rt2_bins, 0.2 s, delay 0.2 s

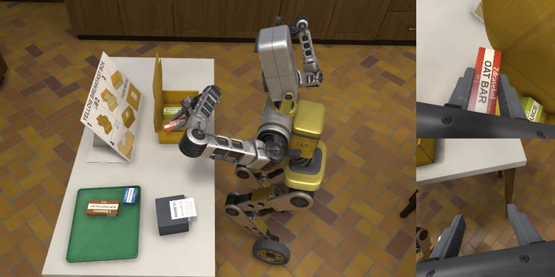R 193 -455 175, 70 25 -67, 34 -94 0, 60. L 456 112 134, 64 31 -70, 61 -76 22, 33. Base. Camera 45 1075 1287, 17 -62 -77, -96 -29 2

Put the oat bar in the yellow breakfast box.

0 128 128 128 128 128 128 116 140 92 125 143 129 109 209 128 128 128
